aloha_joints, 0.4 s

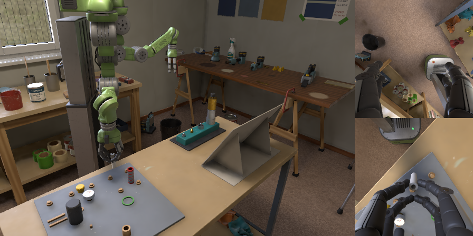R joints 81 -41 69 75 134 129 55, 130 -499 93, 0 0 -100, 100 -3 0, 12, tips 19 -14 147, 18 14 147, -18 7 143, -18 -7 144. L joints 38 -12 79 49 108 161 160, 416 456 233, 0 0 -100, 0 -100 0, 126, tips 18 74 147, 18 -74 147, -18 -74 147, -18 74 147. Torso joints 805. Base. Camera 360 -1446 751, 5 90 -44, 100 -4 2
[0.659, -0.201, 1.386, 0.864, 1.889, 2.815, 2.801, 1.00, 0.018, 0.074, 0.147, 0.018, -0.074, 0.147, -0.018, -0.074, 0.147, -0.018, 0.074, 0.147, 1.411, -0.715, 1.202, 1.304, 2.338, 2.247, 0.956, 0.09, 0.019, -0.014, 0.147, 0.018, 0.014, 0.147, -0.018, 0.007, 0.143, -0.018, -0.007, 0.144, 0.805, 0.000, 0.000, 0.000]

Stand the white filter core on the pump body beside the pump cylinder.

[0.658, -0.201, 1.386, 0.863, 1.888, 2.816, 2.801, 1.00, 0.018, 0.074, 0.147, 0.018, -0.074, 0.147, -0.018, -0.074, 0.147, -0.018, 0.074, 0.147, 1.240, -0.685, 1.458, 1.187, 2.104, 2.572, 0.893, 0.00, 0.019, -0.005, 0.143, 0.018, 0.001, 0.141, -0.018, 0.004, 0.142, -0.018, -0.004, 0.142, 0.805, 0.000, 0.000, 0.000]
